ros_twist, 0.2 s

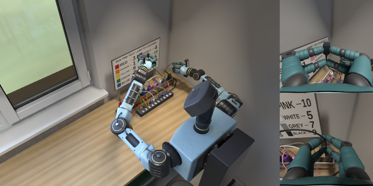R 647 -474 199, 98 6 -20, 5 -100 -8, 0, tips 19 -5 131, 19 5 132, -19 7 132, -19 -8 132. L 627 -192 432, 58 -82 0, -82 -58 0, 10, tips 19 13 108, 19 -13 108, -19 -6 109, -19 6 109. Base. Camera -267 610 1294, 55 -45 -70, -64 -77 -2

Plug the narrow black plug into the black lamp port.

right_twist: {linear: {x: 0.078, y: -0.005, z: -0.067}, angular: {x: 0.00, y: 0.01, z: -0.02}}
right_gripper: {position: 0.000}
right_thumb: {thumb_x: 0.000, thumb_y: 0.000, thumb_z: 0.000}
right_index: {index_x: 0.000, index_y: 0.000, index_z: 0.000}
right_middle: {middle_x: 0.000, middle_y: 0.000, middle_z: 0.000}
right_ring: {ring_x: 0.000, ring_y: 0.000, ring_z: 0.000}
left_twist: {linear: {x: 0.002, y: -0.001, z: -0.001}, angular: {x: 0.00, y: 0.00, z: 0.00}}
left_gripper: {position: 0.000}
left_thumb: {thumb_x: 0.000, thumb_y: 0.000, thumb_z: 0.000}
left_index: {index_x: 0.000, index_y: 0.000, index_z: 0.000}
left_middle: {middle_x: 0.000, middle_y: 0.000, middle_z: 0.000}
left_ring: {ring_x: 0.000, ring_y: 0.000, ring_z: 0.000}
cmd_vel: {linear: {x: 0.000, y: 0.000}, angular: {z: 0.00}}
